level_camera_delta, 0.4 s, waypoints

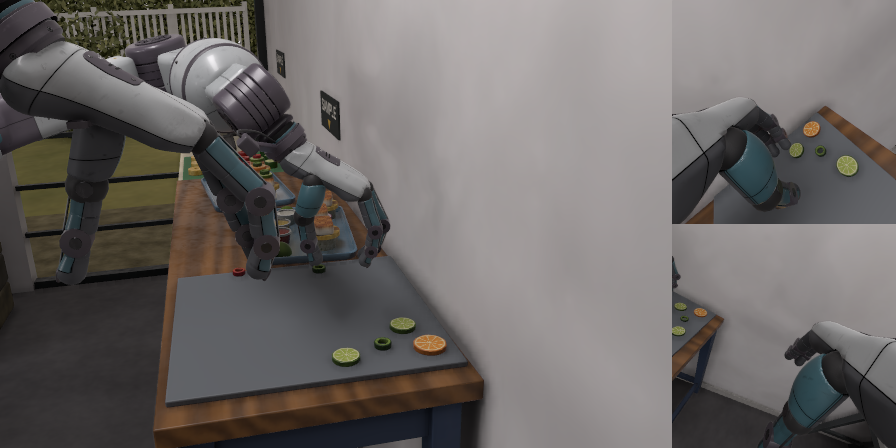R -139 184 466, 1 100 0, 100 -1 9, 119, tips 21 -14 152, 30 130 154, 6 130 155. L -6 353 887, 0 100 1, -100 0 -3, 52, tips 21 -22 153, 34 -94 154, 9 -94 155. Camera 496, -1 33 94, 100 3 0

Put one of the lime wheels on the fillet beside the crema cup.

R500500500500500500500t500500500i500500500 L507554425500502500501t500500500i500500500m500500500
